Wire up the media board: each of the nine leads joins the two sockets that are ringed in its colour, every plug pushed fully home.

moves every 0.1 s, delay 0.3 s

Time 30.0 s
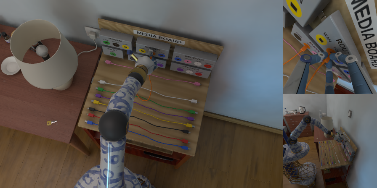C571 R515822411529560574592460497009t500486645i507504642m485507646e482731305

R502500503
R502500505
R502500506
R502501506
R502501506
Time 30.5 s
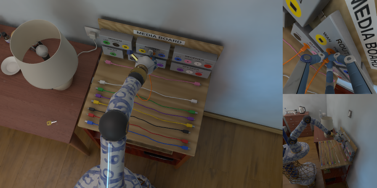C571 R515822411529560574592460497005t500487645i503501640m486507646e482731305

R503501506
hold
hold
hold
Rm513489492
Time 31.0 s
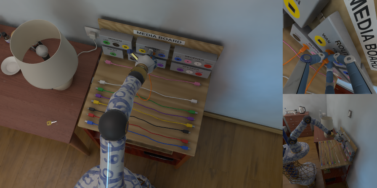C571 R515822412529560574592460497005t500487645i502501639m487507646e481731306

R501501502t500505498i499500500m506495497
R500500499t500499500i501500500m501500500
R500500499m499500500
R501500499t500498500i502501500m498500500
R500500497502499499500t500498500m498500500
R499500494505498498500t500498500i503502501m498501500
R499501492506497498500m498501499
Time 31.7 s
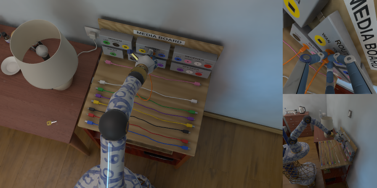C571 R515822412529560575592460497007t500485646i502501639m486509646e482731306

R499502491507496498500i503502501m499500500
R499502492508495498500t500499500i505503502
R499502492508495498500t500499500i505503502
R499502491507495497500t500498500i506504503m500501500
R498502492507496498500t500498501i507504504m499501500
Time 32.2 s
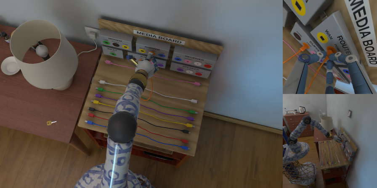C571 R515823408527552581590457497013t500483646i506503640m483509646e488730304

R499501495505497499500i506504504e511503499
Ri505503503e507502499
Rt500499500
Ri502501501
Rt500503500i499499500m502499500
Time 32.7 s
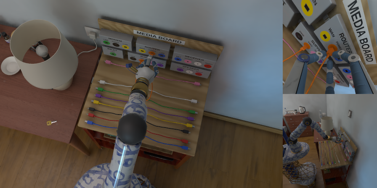C571 R514823405523541588589455499022t500480646i515509645m482510646e496731303

R500501501499501500500t500505500i496498500m504498500
R499502501499501499500
Rt500505500i496498500m504498500
Rt500505500i496498500m504498500
R500500501t500505500i496498500m504498500
R500500503t500504500i496498500m504498500
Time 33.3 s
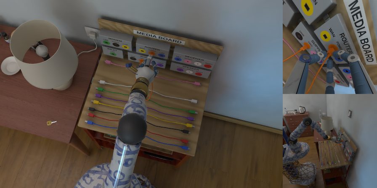C571 R514824405523542588589454498017t500484646i514508646m485509646e496731303

R501499504t500501500i499499500m501499500
R502499505t500504498i495497497m505497497
R502499506t500505497i494496496m507496496
R502499507
R502498509t500505498
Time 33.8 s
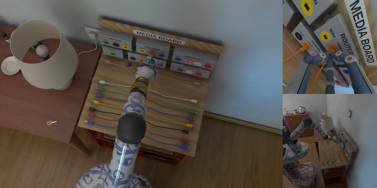C571 R514824406523542588589454498007t500489647i509506647m489507647e495732304

R503499510i498499499
R504500511i499499500
R504500510i498498499
R504501513
R505501514
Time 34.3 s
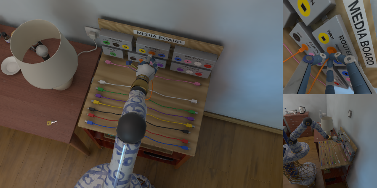C571 R514823408523542588589454499004t500490646i505504644m489507646e495733304

R505501514
R505501514
hold
hold
R504501509t500502500i499499500m504498499
R503501504t500500501i499500500m501500500
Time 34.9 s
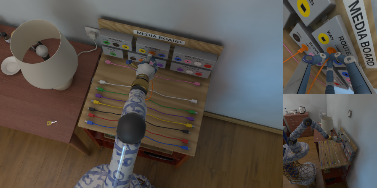C571 R514823409523543587589454499004t500490645i505504644m489507646e495733305

R502501500t500499500i501500500m499500500
R500501497t500498500i502501500m498501500
R500500495t500498500i502501500m497502500
R499498494t500497500i503502500m497502500
R498493492t500493500i507504501m496503500
R497490490t500493500i508504502
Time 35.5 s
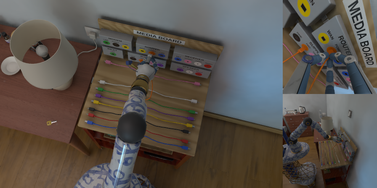C571 R514823408523542588589454499006t500488646i506504644m488507646e495732304

R497488488i507504502m498501501
R496488485i505502502
R495489484i503502501
R495492484
R497496490
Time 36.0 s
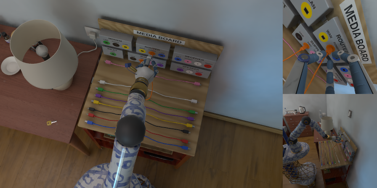C571 R513819403523542588589454498021t500480646i514508646m484510646e495728300

hold
hold
hold
R491499491502492499500
R480500482504483498500
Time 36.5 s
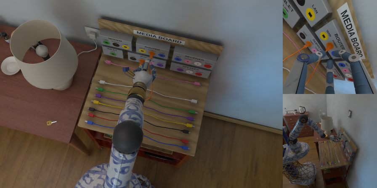C571 R511816397523542588589454498024t500480646i517510647m483510647e493724295

R471502479505477499500m499500500
R466505481505475499500
R464509484504473500500
R463511486502473501500
R464514488499473501500
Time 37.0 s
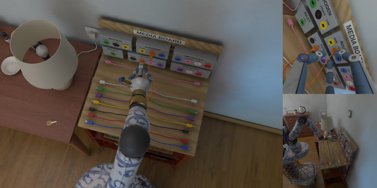C571 R502816390502537593586452517024t500480646i517510647m483510647e498723292

R464517489497473501500
R468521491495473500500
R470524493493473498500
R473526494491474497500
R476528495490475495500
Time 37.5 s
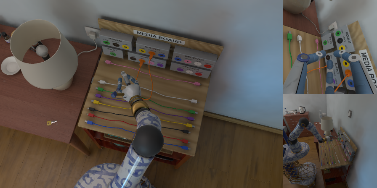C571 R481823383459537584569453554024t500480646i517510647m482510647e508728293

R480530495489476494500
R484531495489478493500
R489532496491481492500
R493532497493484493500
R497528499495489495500
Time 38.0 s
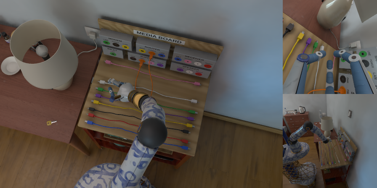C571 R468838380432552551534461586024t500480646i517510647m482510647e512737301

R499521500497494497500
R500511499
R500504499
hold
hold
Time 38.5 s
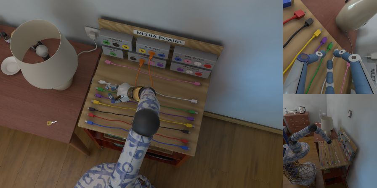C571 R465853378428563530511468594024t500480646i517510647m482510647e507747312

R490501505500499500500
R480503510501497500500
R475506512501496500500
R477507511500497500500
R482507509500498500500
R488509506
